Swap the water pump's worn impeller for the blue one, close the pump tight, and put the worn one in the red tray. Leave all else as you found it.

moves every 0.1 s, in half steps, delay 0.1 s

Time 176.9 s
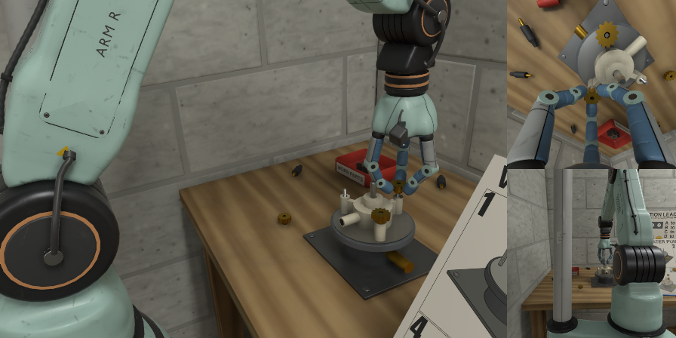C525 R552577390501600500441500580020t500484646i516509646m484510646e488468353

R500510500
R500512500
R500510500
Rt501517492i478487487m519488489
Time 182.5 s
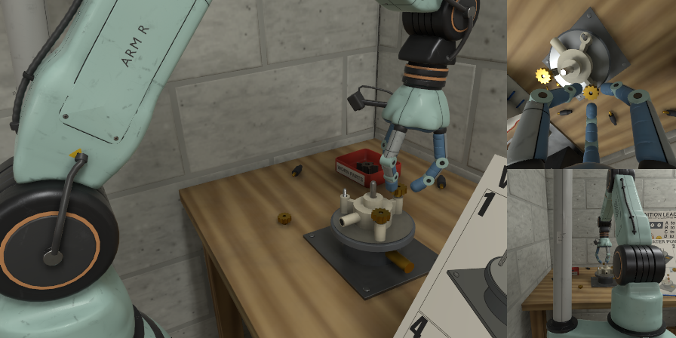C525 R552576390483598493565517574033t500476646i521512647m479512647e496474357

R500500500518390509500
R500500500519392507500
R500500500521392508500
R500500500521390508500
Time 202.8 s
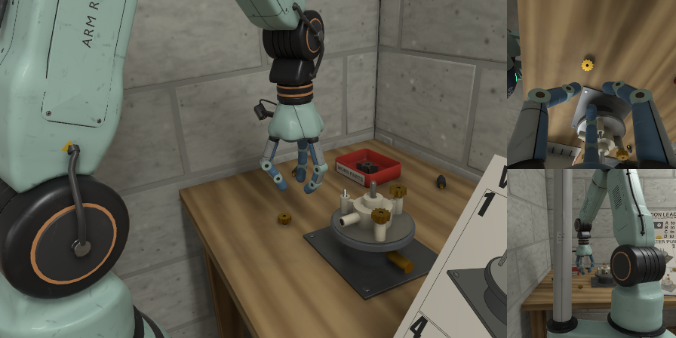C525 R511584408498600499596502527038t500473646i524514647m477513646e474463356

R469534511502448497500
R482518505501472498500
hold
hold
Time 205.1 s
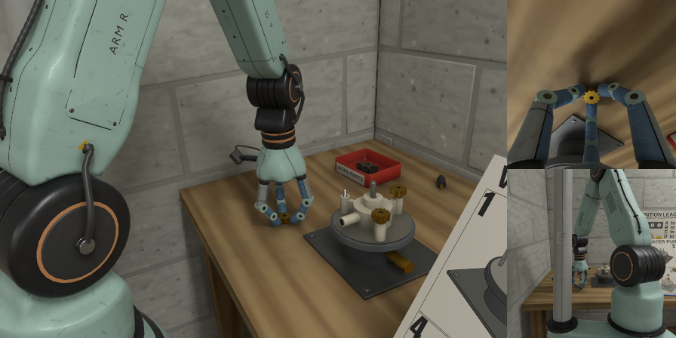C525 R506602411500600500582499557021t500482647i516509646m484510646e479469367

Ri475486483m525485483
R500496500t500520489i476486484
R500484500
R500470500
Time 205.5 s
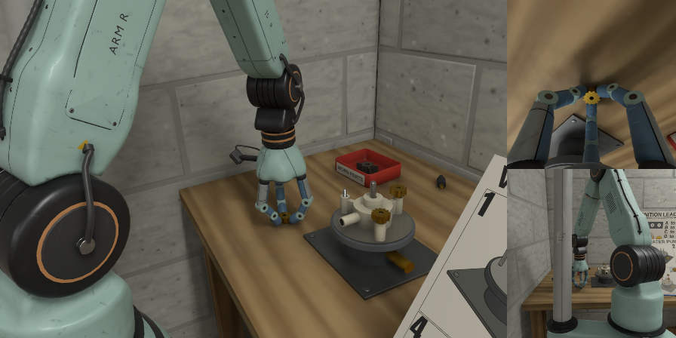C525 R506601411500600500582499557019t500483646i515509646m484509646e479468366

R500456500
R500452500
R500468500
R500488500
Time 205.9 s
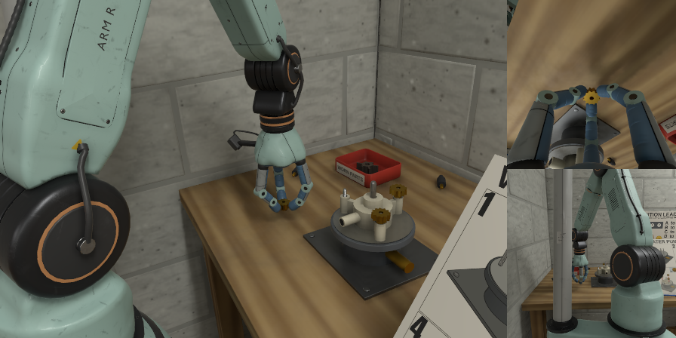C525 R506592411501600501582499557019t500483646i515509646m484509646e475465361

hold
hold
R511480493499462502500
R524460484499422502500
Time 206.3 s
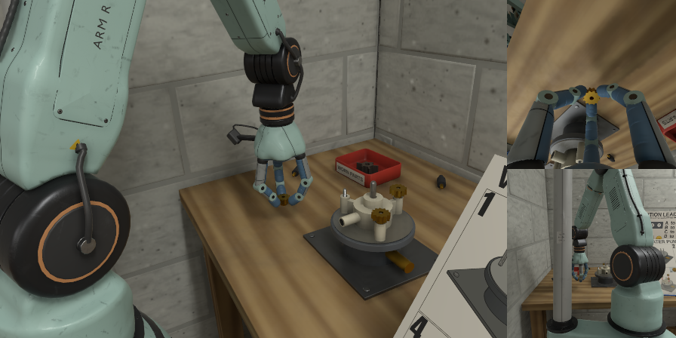C525 R506591411500600500580500560019t500483646i515509646m484509646e475464360

R530452479500404500500
R530454479500396500500
R532456480500394500500
R532456480500392500500
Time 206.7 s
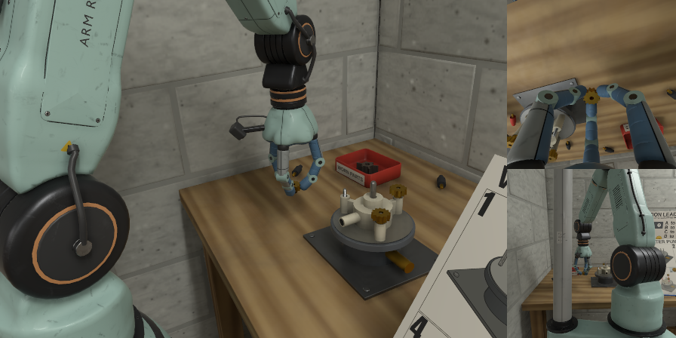C525 R511582407500600501530499595019t500483646i515509646m484509646e473462354

R532458480500392500500
R532464480498394499500
R532470480498394499500
R531474477500392500500
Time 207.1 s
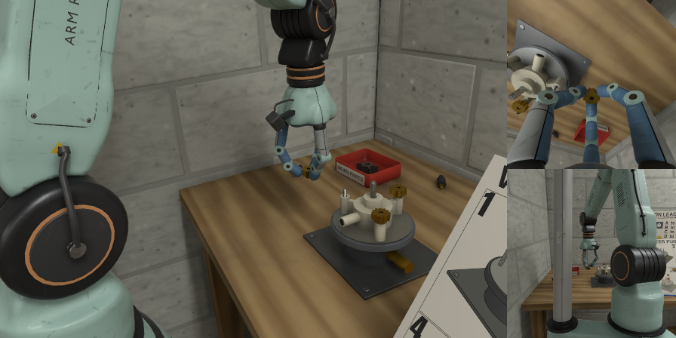C525 R518573403500600501453499588019t500483646i515509646m484509646e471460350

R533478478500392500500
R530482479498392499500
R532484480498392499500
R530486479500396500500
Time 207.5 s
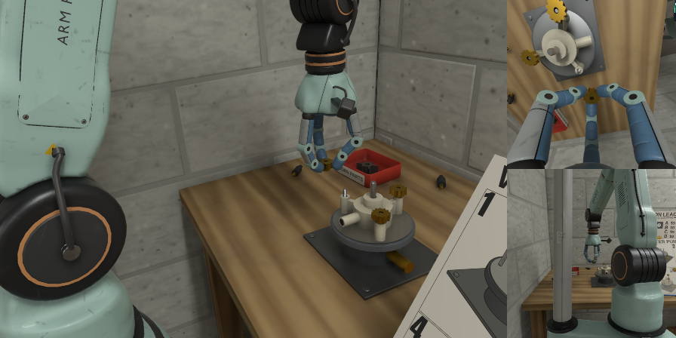C525 R525568398500600500404500528019t500483646i515509646m484509646e471460348

R528498482500408500500
R521510485500424500500
R513526491500454500500
R504536498
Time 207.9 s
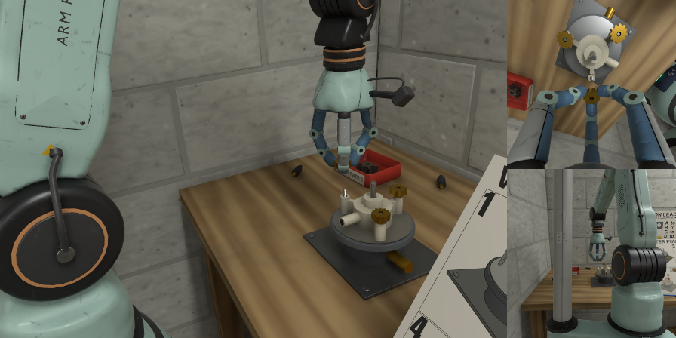C525 R531568394500600500408500461019t500483646i515509646m484509646e472461347

R500526500
hold
hold
hold
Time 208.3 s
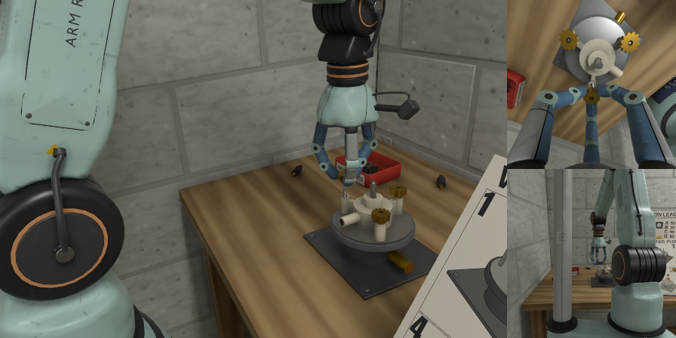C525 R531573394500600500411500454019t500483646i515509646m484509646e475462349

hold
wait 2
R498506499
R498512499
R498514499
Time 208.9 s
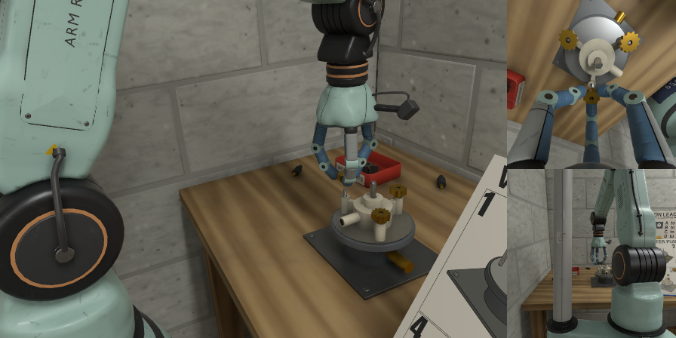C525 R531574393500600500411500454019t500483646i515509646m484509646e475462349

R500512500
R500508500
R500508500
R500508500
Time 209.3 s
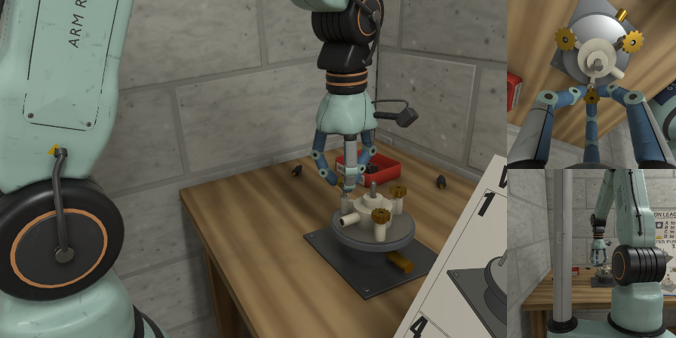C525 R531576393500600500411500454019t500483646i515509646m484509646e476462350

R500506500
hold
hold
R500500500
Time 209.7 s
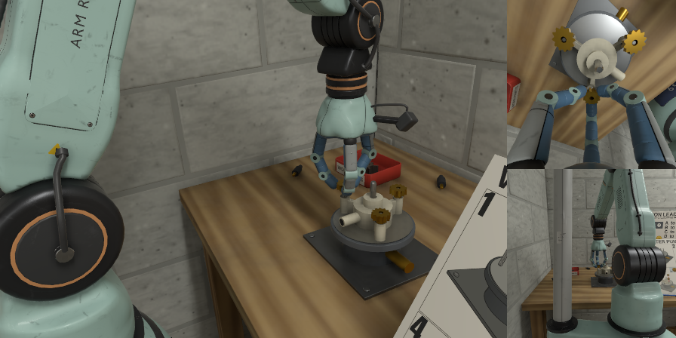C525 R531577393500600500411500454019t500483646i515509646m484509646e476462350

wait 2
R500506500
R500510500
R500510500
R500508500
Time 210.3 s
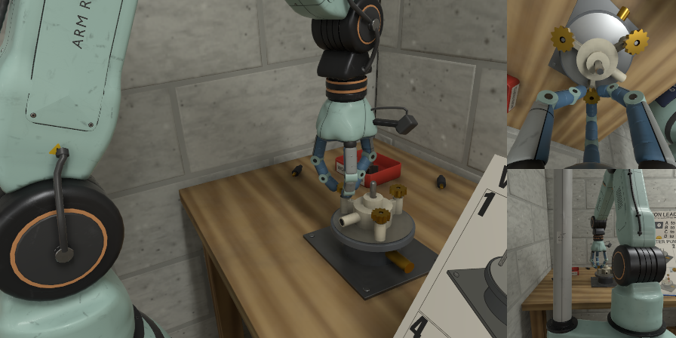C525 R531578393500600500411500454019t500483646i515509646m484509646e477463350

R500506500
hold
hold
R497504501496546495500
R496502502493592489500
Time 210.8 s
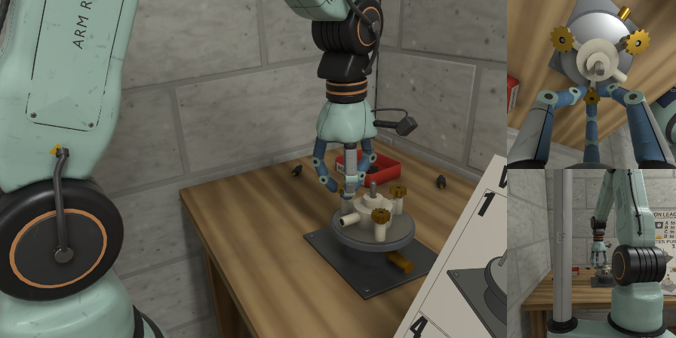C525 R531579393500600500411500454019t500483646i515509646m485509646e477463351

R494504501494612480500
R496504502493612474500i475488485m523484484
R496504502498612477500
R497504501504614479500
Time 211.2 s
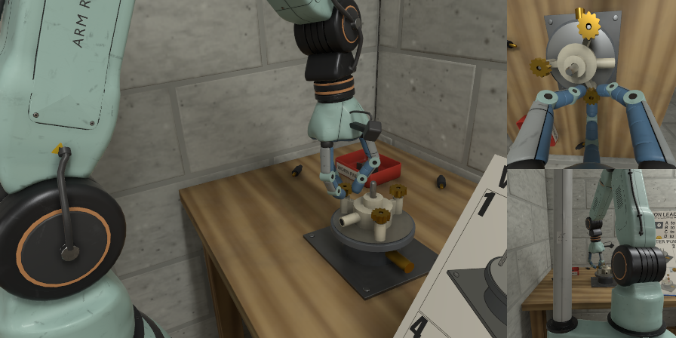C525 R531579394512599491408514535019t500482646i516508646m486509645e475462352

R500502500510614480500t500521488i475489485m522486486
R500504500515614483500
R500504500517614485500
R500502500517614485500t500522488i477490487
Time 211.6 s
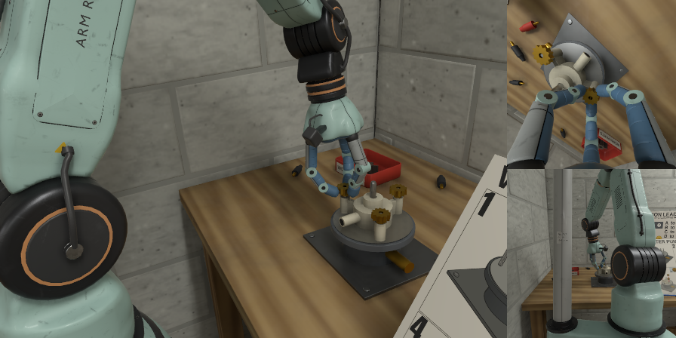C525 R531579394515598488457517589019t500482646i515507645m485508645e475462353

R500502500517614485500
R500504500517614485500m524485484
R500504500517614485500
R501502498517614485500i479488488m526485483
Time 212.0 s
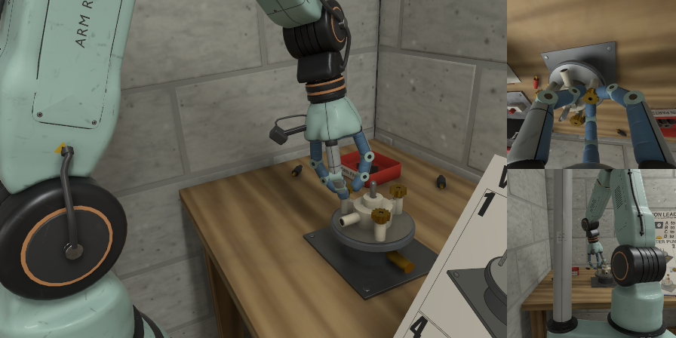C525 R530579394515598488539505592019t500483646i514509644m483508646e475462353

R503502499517614485500
R503504499517614485500
R501504498517614485500
R501504498517614485500t500519489i479486487m526484481
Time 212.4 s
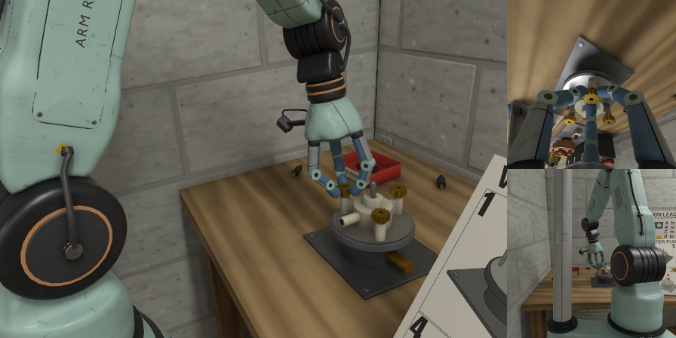C525 R530579394515598488594490532019t500483645i514510645m483509647e475462353

R503504499517614485500
R503504499517614485500t500518490i477485485
R501504498517614485500
R501504498517614485500
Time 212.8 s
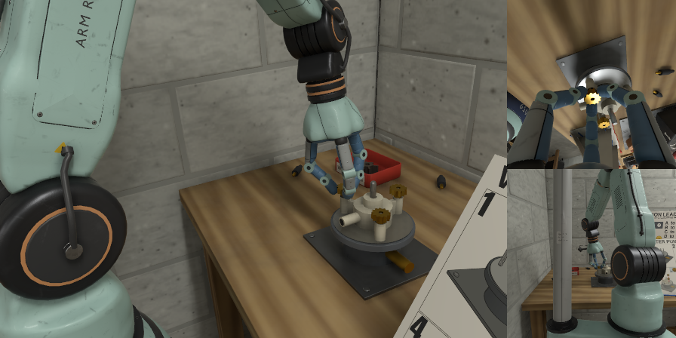C525 R530579394514598488578481441019t500484644i516509646m484510646e475462353

R501504498517614485500
R501504498514606485500
R501502498508568491500t500518491i474487483m523483483
hold
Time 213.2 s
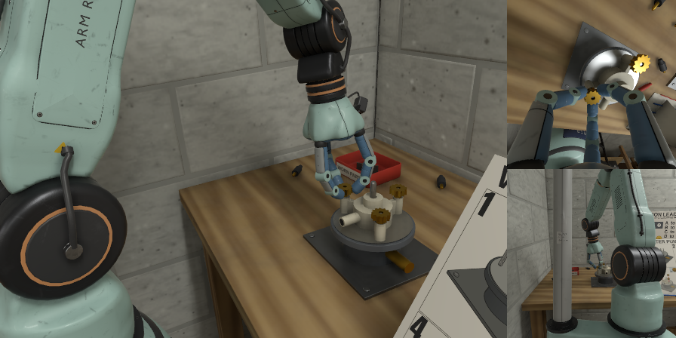C525 R530579394515598488519485403019t500484644i517508647m486510645e475462353

hold
hold
Rt500510496i486493493m512490493
R501498498498494499500t500501500i499500500m501500500
R498488499492456505500t500498500i502501500m498501500
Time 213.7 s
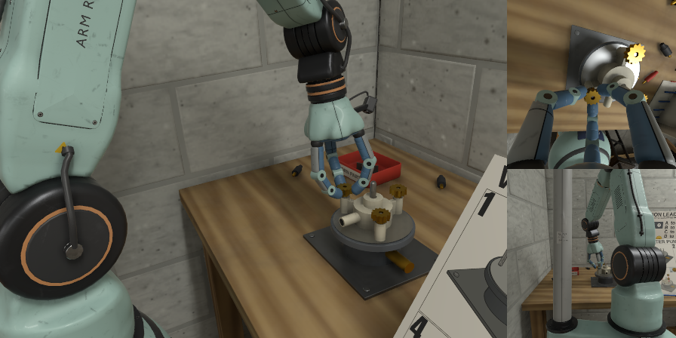C525 R530579394514598488507487401019t500483645i517509647m486510645e475462353

R497480501486416510500t500496500i503502500m497502500
R497484501484396514500t500498499i502501499
R500494500483394515500i503501500
R502500501483392515500t500498501i502501500m498500501
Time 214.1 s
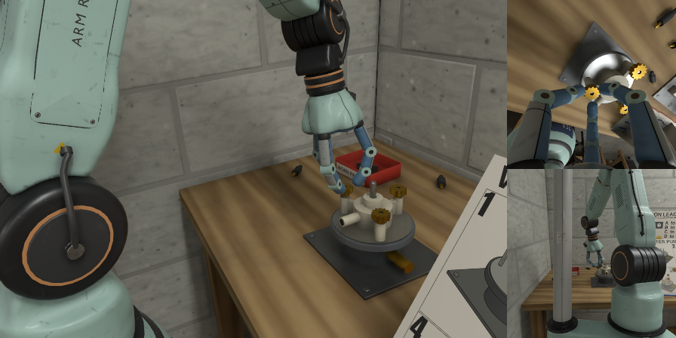C525 R530576394515598487556481419027t500480645i520511647m483512646e473462352

R502500501484392514500t500497501i501501500m497500501
R500500500484392514500t500497501
R498500499483392515500
R500500500483394515500i500501500
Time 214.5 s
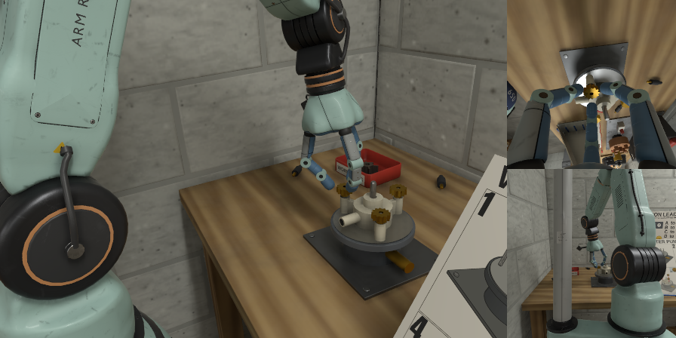C525 R530576394515598487598483488031t500477646i521512647m480512646e473462352

R500500500484394514500m499500500
R500500500484392514500
R500500500483390515500
R500500500483392515500
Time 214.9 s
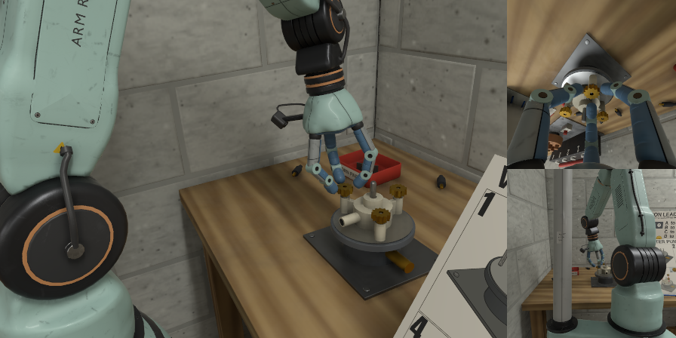C525 R530576394515598487570498571032t500476646i521512647m479512647e473462352

R500500500484394514500
R500500500484394514500
R500500500484392514500t500499501
R500500500483392515500
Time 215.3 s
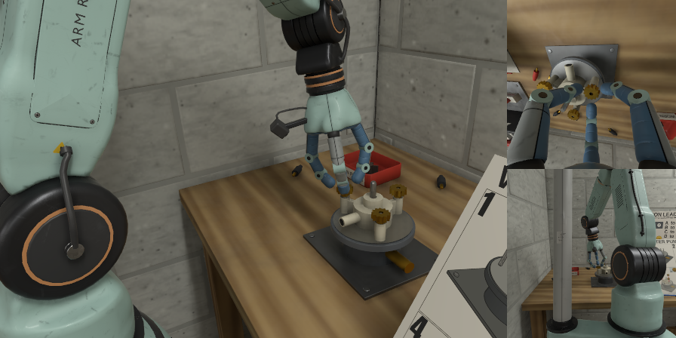C525 R530576394515598488508511599032t500476646i521512647m479512647e473462352

R500500500484392514500
R500502500484392514500
R500500500484392514500
R500500500484392514500
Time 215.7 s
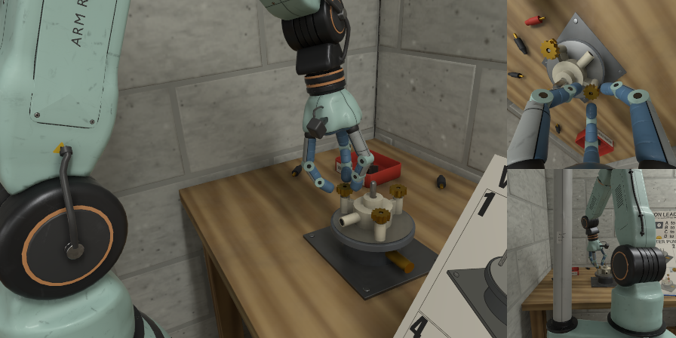C525 R530576394515598488433519571033t500475647i521512647m479512647e473462351

R500500500484392514500
R500504500483394513500
R501508498483392513500
R501514498483392515500
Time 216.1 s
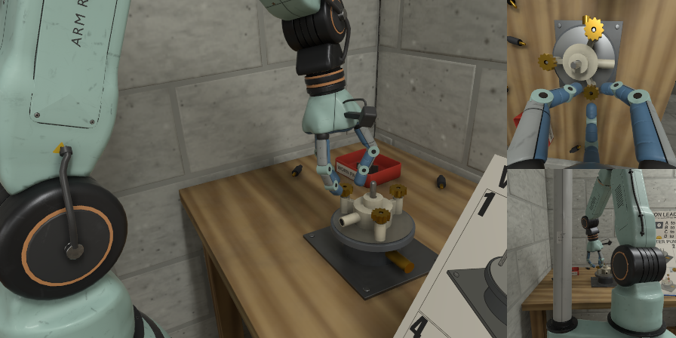C525 R530576394515598488401515499033t500475647i521512647m479512647e473462352

R502516497484398514500
R503510499490438508500
R500502500498478503500
hold
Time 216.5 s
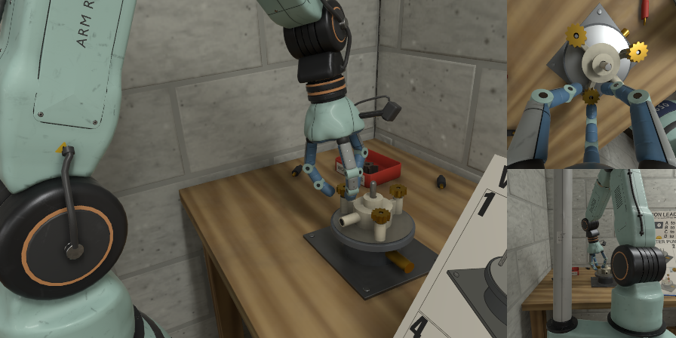C525 R531579394514598487424503435033t500475647i521512647m479512647e475462353

hold
Rt500506500i495497500m504498500
R499500502501504498500
R499500502501506498500t500506500i495497500m504498500
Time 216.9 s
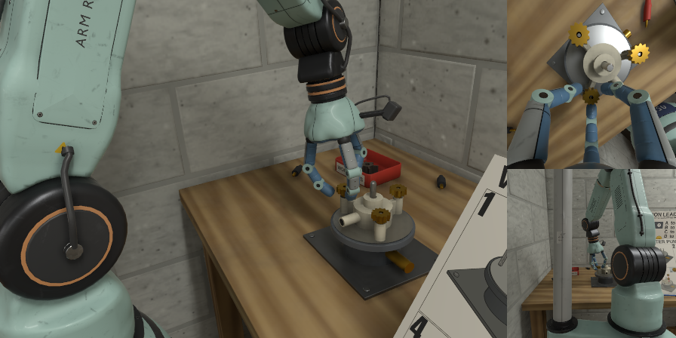C525 R531579394514598488424503435028t500478647i519511647m481511647e475462353

R500500500501512498500t500502500i496497500m504497500
R500500500506546494500t500505498i494497497m504497498
R500500500512584489500t500512494i486492492m512493493
R500500500516602486500t500517491i480489488m518490489
